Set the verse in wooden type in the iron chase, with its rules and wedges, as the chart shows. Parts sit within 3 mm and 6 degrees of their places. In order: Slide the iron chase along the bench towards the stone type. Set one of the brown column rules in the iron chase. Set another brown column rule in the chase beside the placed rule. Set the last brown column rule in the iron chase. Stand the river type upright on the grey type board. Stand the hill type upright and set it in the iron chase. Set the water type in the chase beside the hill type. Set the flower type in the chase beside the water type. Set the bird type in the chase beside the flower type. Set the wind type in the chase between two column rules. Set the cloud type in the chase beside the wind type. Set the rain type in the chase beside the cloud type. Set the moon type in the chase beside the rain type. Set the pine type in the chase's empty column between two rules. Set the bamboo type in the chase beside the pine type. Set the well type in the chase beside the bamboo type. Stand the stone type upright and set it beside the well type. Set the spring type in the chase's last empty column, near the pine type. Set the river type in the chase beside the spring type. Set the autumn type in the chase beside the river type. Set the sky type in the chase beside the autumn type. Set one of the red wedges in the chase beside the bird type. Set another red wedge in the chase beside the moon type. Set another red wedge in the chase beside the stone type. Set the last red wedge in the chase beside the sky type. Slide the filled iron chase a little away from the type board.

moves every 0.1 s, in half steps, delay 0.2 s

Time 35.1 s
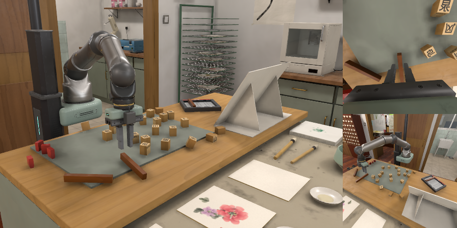C518 R468605476501600493580503560022e435529563

hold
hold
hold
R502518499502500499507
R504536498504498500500
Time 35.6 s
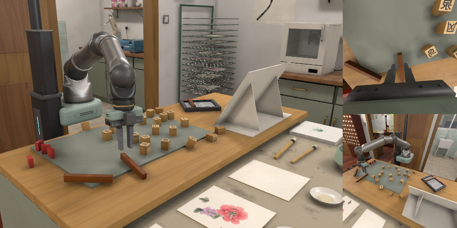C518 R468605476501600493580503560022e435530563

R502542499
R499536498
R499522498
hold
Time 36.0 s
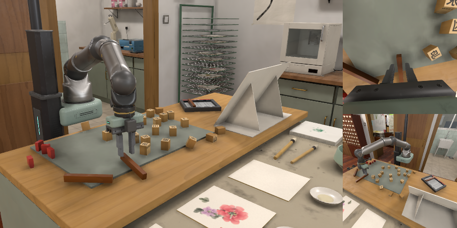C518 R468612476501600495580502560029e435534561

R500500500
hold
R500500500500500500471
hold
